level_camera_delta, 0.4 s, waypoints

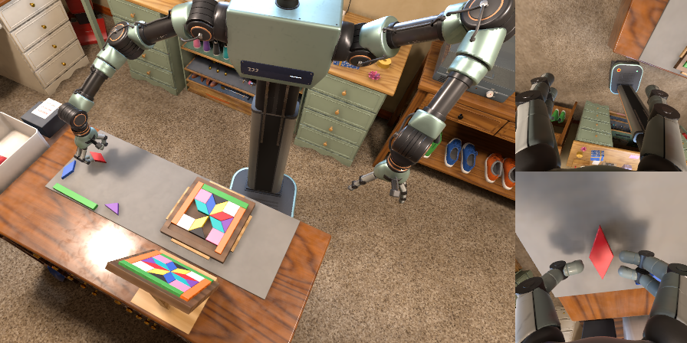R -586 1147 791, 0 100 0, -53 0 -85, 45, tips 0 -31 130, 12 31 131, -12 30 131. L 404 857 490, 0 100 0, -98 0 18, 126, tips 0 75 145, 12 -74 147, -12 -74 147. Base. Camera 2084, 5 84 54, 100 -6 0

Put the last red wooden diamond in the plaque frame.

R501515499500500500490t500506499i500495499m500495499 L500500500500500500500 B500500500
